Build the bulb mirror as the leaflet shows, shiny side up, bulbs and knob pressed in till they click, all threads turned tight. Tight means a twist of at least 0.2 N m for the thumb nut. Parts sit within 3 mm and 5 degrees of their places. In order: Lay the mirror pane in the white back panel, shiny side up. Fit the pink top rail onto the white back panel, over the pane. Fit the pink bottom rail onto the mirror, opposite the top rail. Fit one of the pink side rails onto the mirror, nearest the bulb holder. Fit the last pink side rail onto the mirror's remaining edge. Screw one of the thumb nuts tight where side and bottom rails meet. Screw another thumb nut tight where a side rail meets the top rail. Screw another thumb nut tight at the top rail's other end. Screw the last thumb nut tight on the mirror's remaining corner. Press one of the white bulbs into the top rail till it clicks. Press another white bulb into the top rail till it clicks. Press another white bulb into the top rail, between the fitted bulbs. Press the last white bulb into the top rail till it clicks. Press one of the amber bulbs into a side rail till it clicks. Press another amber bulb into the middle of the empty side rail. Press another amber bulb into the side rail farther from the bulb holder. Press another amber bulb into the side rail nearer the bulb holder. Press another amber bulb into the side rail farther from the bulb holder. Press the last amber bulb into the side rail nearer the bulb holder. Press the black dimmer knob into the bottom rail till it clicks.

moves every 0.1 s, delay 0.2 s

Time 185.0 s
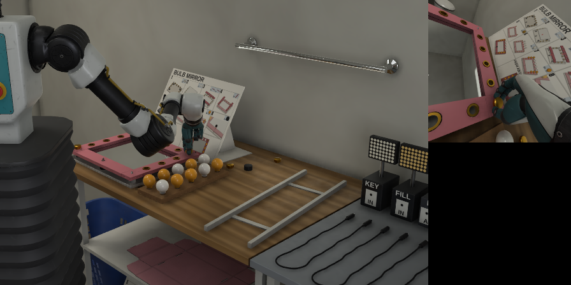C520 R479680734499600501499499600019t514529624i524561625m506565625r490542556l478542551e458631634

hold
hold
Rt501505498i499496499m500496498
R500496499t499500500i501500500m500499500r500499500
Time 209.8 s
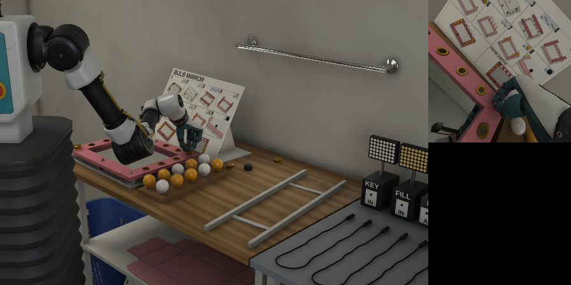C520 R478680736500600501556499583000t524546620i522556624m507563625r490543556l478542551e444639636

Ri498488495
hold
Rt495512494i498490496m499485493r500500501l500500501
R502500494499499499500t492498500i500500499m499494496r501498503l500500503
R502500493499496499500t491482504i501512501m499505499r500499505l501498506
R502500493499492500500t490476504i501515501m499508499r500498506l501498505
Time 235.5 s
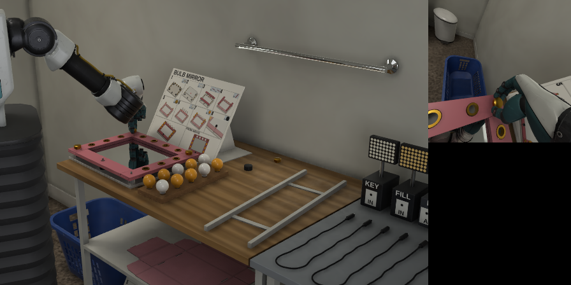C520 R422679794500600500490500600020t516529624i525562626m506565626r490543556l478542551e430624689

R517498502t499492500i500510499m500507499r500498503l501498503
R514499509t499495500i499509499m500504500r500497504l500499503
R503499516t500498500i499506499r500498506l500499504
R489499510i499500500l500499502
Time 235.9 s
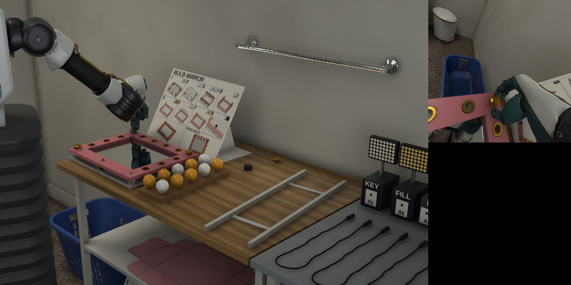C520 R427679794500600500490500600033t515523624i524570626m506571625r490542557l478541552e431622691

R479498501t500501500r500500502l501497504
R474498497500500500500i500497500r500500502l501498503
R472498496t505503500r500500502l501499503
R478497483t507507500r500500502
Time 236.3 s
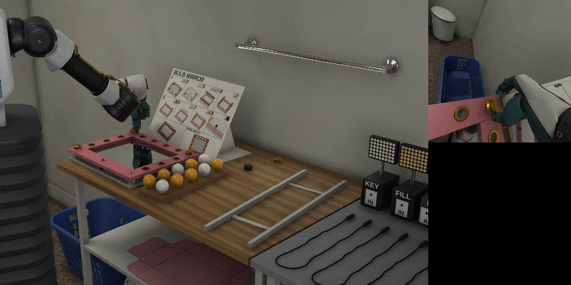C520 R423680797501600499490501600039t510518624i523573625m506572626r490541562l478539556e426626693

R488498469t505507500r500500502
R504499474t501502500r500500502l500500501
R515499490t499500500
R523499501t498499500m500498499l500501501
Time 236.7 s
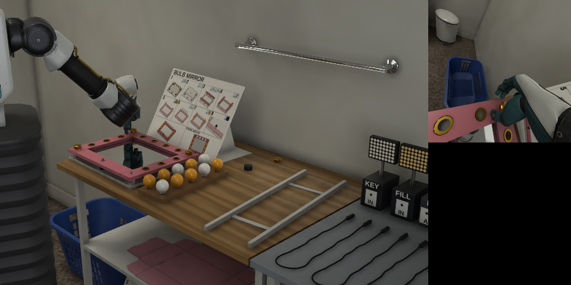C520 R416679791500600500490500600034t516523624i523572625m506572626r490540564l479538558e428626687

R528500502m499494498
R528499499m498489497
R526499499t500499500m499489497
R512499513i498490499
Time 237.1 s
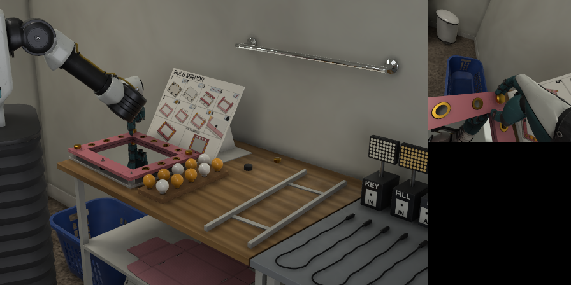C520 R422679790499600500489500599039t515523624i525575626m507579627r490541566l479539559e434622686

R495498528i499489499m500501501
R480498524i500497500
R475498508i500501500
R474499499
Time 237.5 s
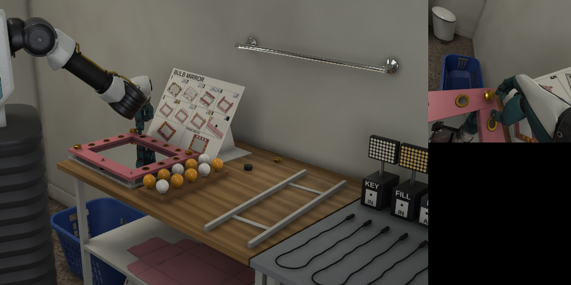C520 R427679797499600500490500600032t515522624i524570625m506569625r490541566l479539560e428624693

R474498497
R479497483t506507500
R488498468t503507499
R503499473t501502500
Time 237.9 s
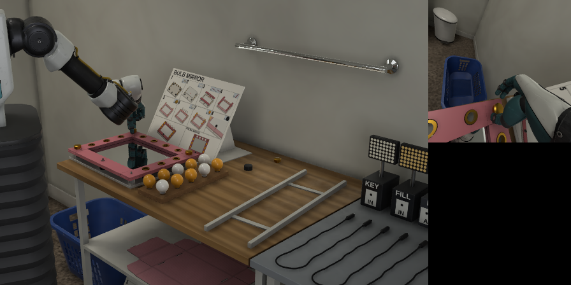C520 R418680796500600500490500600037t514519625i524571625m506571625r490541566l479539560e425627691

R515498491t499500500
R523499502
R529500503
R529499499m498490497
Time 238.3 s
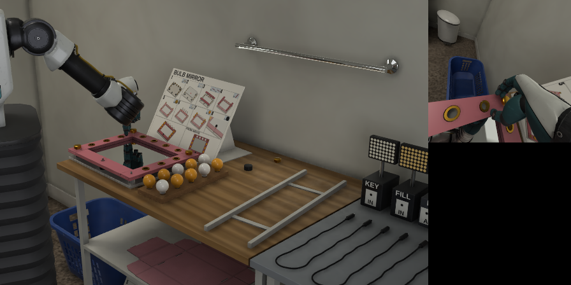C520 R417679789499600500490500599035t516523624i524571625m507575627r490541566l479539560e432624685

R526499499m499489497
R513498513i498490499m500495498
R496498529i498489499m500501500
R480497524i500497500
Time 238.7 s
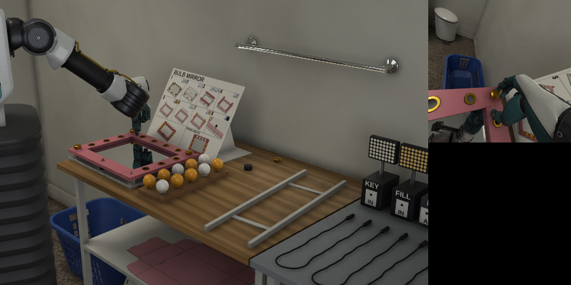C520 R429680790500600499490501600035t515522625i524576626m506569624r490541566l479539560e435620688

R474498508i500501500m500503501
R474498499
R474498496t505502500
R479498483t507507499
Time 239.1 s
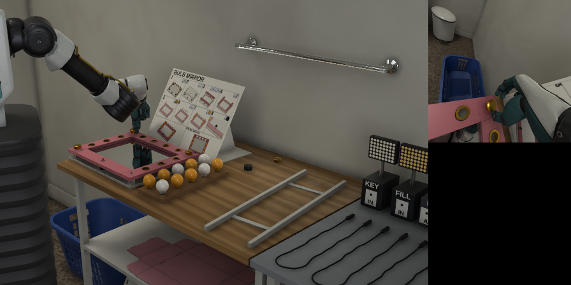C520 R424680797500600499490501600036t510520624i523570625m506571625r490541566l479539560e427625693

R488499469t505507499
R504499474t501502500
R515498490t499500500
R523498501t499499500
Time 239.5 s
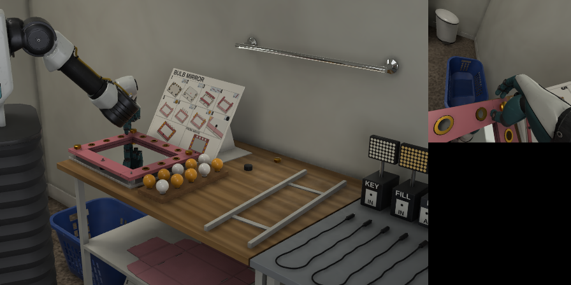C520 R416680791500600500490500600034t516523624i524571625m506572625r490541566l479539560e428627687

R528500503t499499500m499495499
R529500500m498489498
R527499500m499488498
R513499513i498491499
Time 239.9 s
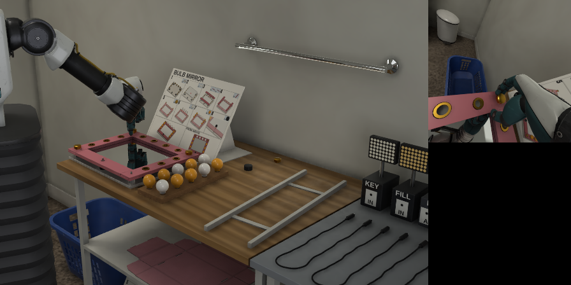C520 R422680790499600500489500599039t515523624i525575626m507580627r490541566l479539560e434622686

R495498528i498490499m500501500
R480497524i500497500
R475498508i500501500
R474499499
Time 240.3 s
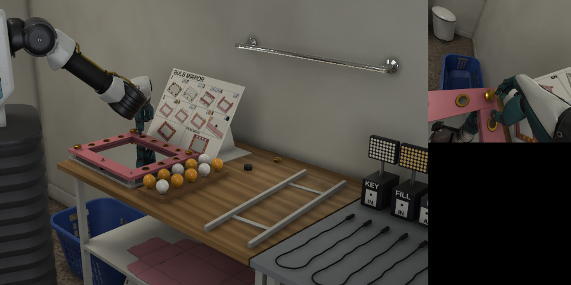C520 R428680795499600500490500600033t515522624i523571625m506568625r490541566l479539560e431623691

R474498497t504503500
R479497483t506507500
R489498469
R504499473t501502500
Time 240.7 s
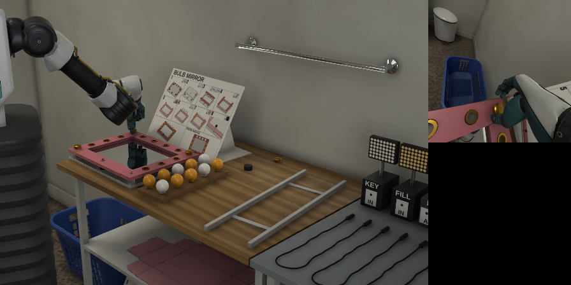C520 R418680796500600500490500600037t514520624i523572625m506571625r490541566l479539560e425628691

R515498491t499500500
R523499501t499499500
R528500502
R530500500m497490498
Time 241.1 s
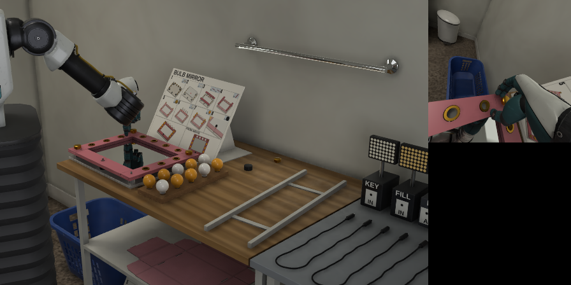C520 R418680789499600500490500599037t516523624i523572625m508577627r490541566l479539560e432623685

R527499498i499496500m498488497
R515498505i498490499m500495499
R502498512i499489499m501500500
R495498513i500497500m501503501
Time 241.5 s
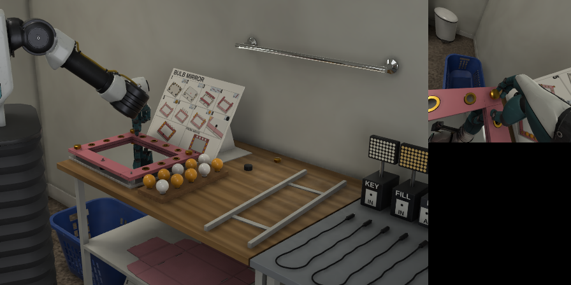C520 R428680790500600500490500599037t515522624i525579626m506570625r490541566l479539560e436619686

Ri500501500
hold
hold
hold
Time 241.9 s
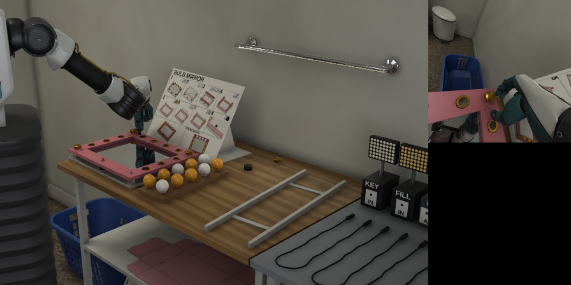C520 R428680794500600500490500600033t515522624i524570625m506571625r490541566l479539560e432622690

R497498508
R492498515
R483498512
R478498501
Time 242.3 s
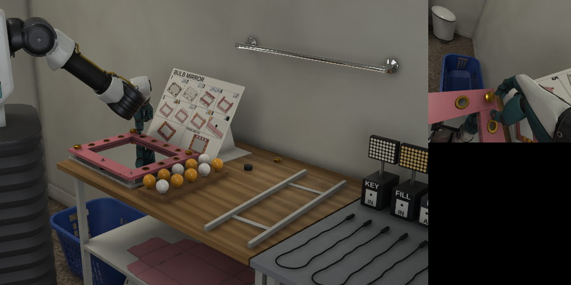C520 R428680795500600500490500600034t515522624i524571625m506572625r490541566l479539560e431622691

R474498497
R473498496
R478497483t507506500
R488498469t504507499
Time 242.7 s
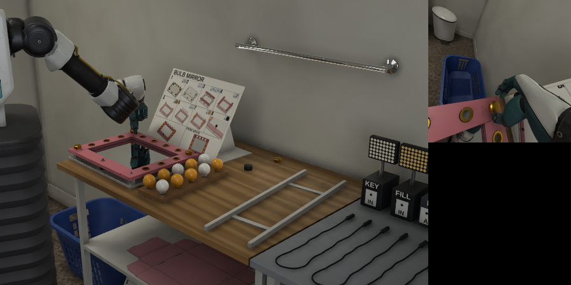C520 R422680797500600499490501600040t510517624i524571625m506572625r490541566l479539560e426626693

R504499473t501502500
R516498490t499500500
R523498501
R528499502m498495499
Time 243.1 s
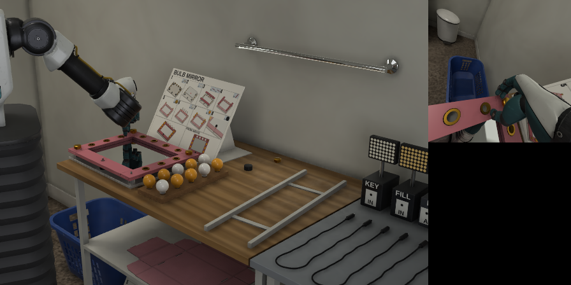C520 R416680789500600500490500600033t516523624i524571625m507572626r490541566l479539560e430626685

R528499500m497489497
R527499500m498488497
R513499513i498490499m499495498
R495498528i498490499m500501500
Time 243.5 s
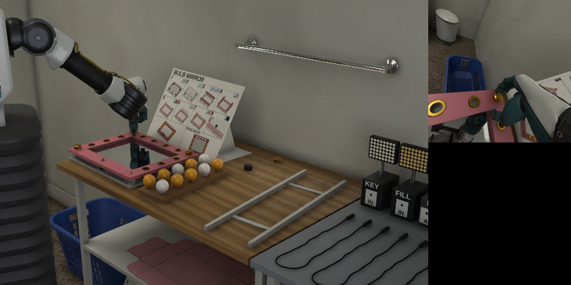C520 R426680790499600500490500599038t515522624i525580626m506571625r490541566l479539560e436620686

R480498524i500498500m501503501
R474498508i500501500
R474498498
R474497497
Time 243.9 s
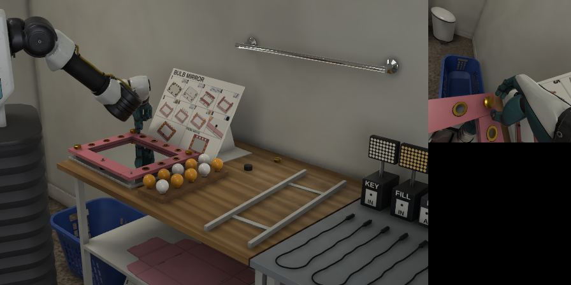C520 R425680797500600499490501600034t513521624i523570625m506571625r490541566l479539560e426625693

R479496483t506507500
R488498469t504507499
R504499473t501502500
R516499490t499500500
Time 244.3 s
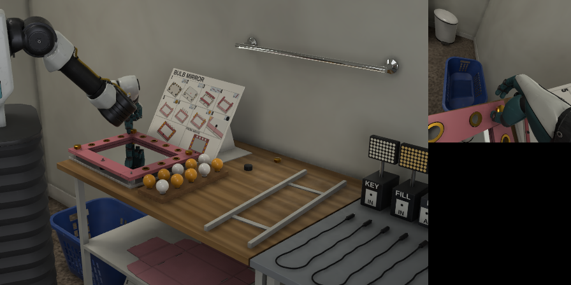C520 R417680795500600500490500600035t515521625i523571625m506571625r490541566l479539560e425628691

R523498502
R528499503t499499500m498496499
R529499500m497490498
R526499499m498489497
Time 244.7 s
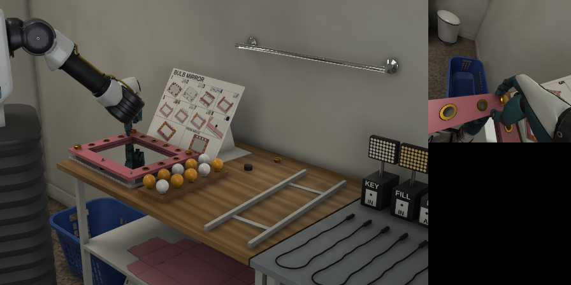C520 R421680790499600500489500599038t515523624i524572625m508580627r490541566l479539560e434622686

R513498513i498491499m499495499
R495498528i499490499m501500500
R480497524i500498500m501502501
R474498508
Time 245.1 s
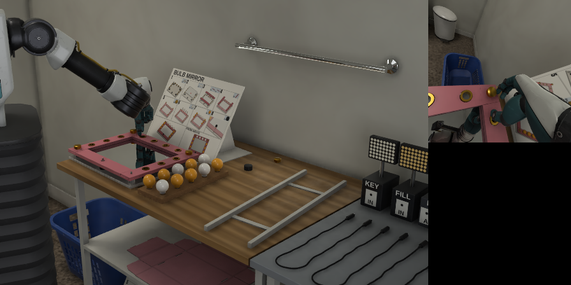C520 R430680792500600500490500600034t515522624i524573625m506569624r490541566l479539560e434620688

R474498499i500502500
R473498496t505503500m500501500
R479497483t507507500i500501500
R489498469t504507499
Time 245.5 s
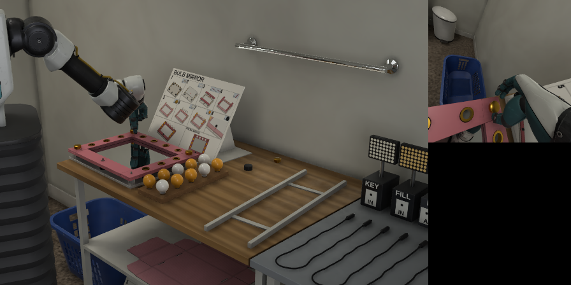C520 R422680797500600499490501600039t510516625i524571625m507571625r490541566l479539560e426626693

R504499474t501502500
R515498490t499500500
R523499501
R528500502t499499500m498496499
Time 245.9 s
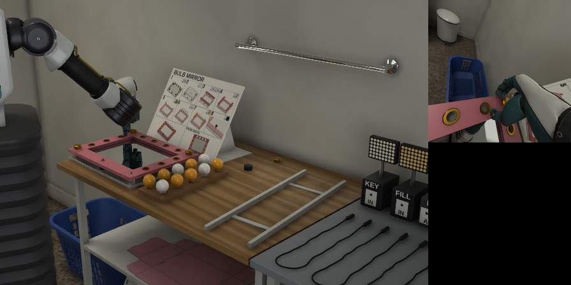C520 R417680789500600500490500600033t516524624i524572625m507572625r490541566l479539560e430626685

R529500499m497489498
R526499499i499496500m498488497
R513499513i498490499m499494498
R495498529i499489499m500501500
